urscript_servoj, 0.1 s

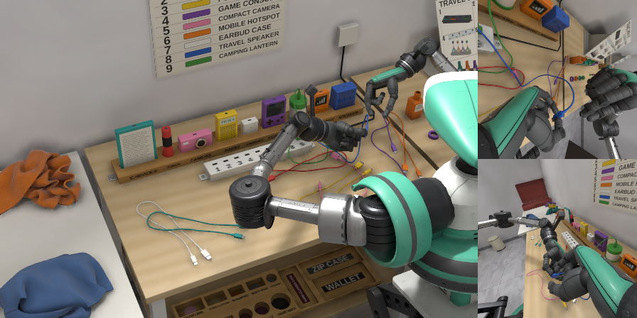R joints 64 32 -32 89 106 -90 8, 477 -59 213, -61 42 -67, 57 82 0, 12, tips 16 28 124, 16 65 125, 6 44 74, -10 40 66, -21 39 59. L joints 83 46 -83 98 136 -50 60, 462 -30 157, -57 -82 -1, -56 38 73, 2, tips 18 -34 106, 18 -57 108, 6 -45 63, -10 -42 56, -22 -41 51. Torso joints 200. Base. Camera -657 864 1324, 67 -30 -67, -41 -91 1
servoj([1.1180, 0.5606, -0.5657, 1.5612, 1.8449, -1.5754, 0.1472]) # right
rq_move(224) # right
set_thumb([0.016, 0.028, 0.124]) # right
set_index([0.016, 0.065, 0.125]) # right
set_middle([0.006, 0.044, 0.074]) # right
set_ring([-0.010, 0.040, 0.066]) # right
set_little([-0.021, 0.039, 0.059]) # right
servoj([1.4505, 0.8107, -1.4400, 1.7018, 2.3664, -0.8776, 1.0412]) # left
rq_move(250) # left
set_thumb([0.018, -0.034, 0.106]) # left
set_index([0.018, -0.057, 0.108]) # left
set_middle([0.006, -0.045, 0.063]) # left
set_ring([-0.010, -0.042, 0.056]) # left
set_little([-0.022, -0.041, 0.051]) # left
set_torso([0.200])
set_base([0.000, 0.000, 0.0000])

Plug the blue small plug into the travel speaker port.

servoj([1.1158, 0.5563, -0.5690, 1.5605, 1.8408, -1.5706, 0.1461]) # right
set_thumb([0.015, 0.028, 0.124]) # right
set_index([0.015, 0.065, 0.125]) # right
set_ring([-0.010, 0.040, 0.065]) # right
set_little([-0.021, 0.040, 0.059]) # right
servoj([1.4511, 0.8091, -1.4405, 1.7006, 2.3658, -0.8774, 1.0420]) # left
rq_move(255) # left
set_thumb([0.019, -0.043, 0.102]) # left
set_index([0.020, -0.049, 0.103]) # left
set_ring([-0.011, -0.042, 0.056]) # left
set_little([-0.021, -0.041, 0.052]) # left
set_base([0.000, 0.000, 0.0003])
